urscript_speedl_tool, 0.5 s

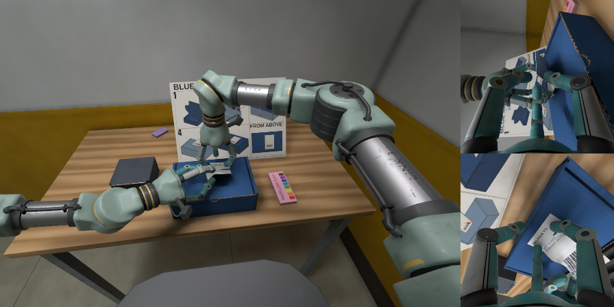R -44 445 463, 0 100 3, 13 3 -99, 48, tips 0 -32 147, 28 16 146, -27 16 146. L -60 409 372, 79 17 60, 24 81 -54, 22, tips 0 21 146, 16 -9 146, -15 -9 146. Base. Camera 1323, 0 67 74, 100 0 0

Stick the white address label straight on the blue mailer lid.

speedl(in_tool([0.000, -0.001, 0.001, 0.00, 0.00, 0.00]), a=5) # right
rq_move(166) # right
set_thumb([0.000, 0.000, 0.000]) # right
set_index([0.000, 0.000, 0.000]) # right
set_middle([-0.005, 0.002, 0.003]) # right
speedl(in_tool([0.013, 0.008, -0.008, 0.00, 0.00, 0.00]), a=5) # left
rq_move(196) # left
set_thumb([0.000, 0.008, -0.001]) # left
set_index([0.005, -0.001, 0.001]) # left
set_middle([-0.007, -0.004, 0.001]) # left
set_base([0.000, 0.000, 0.000])
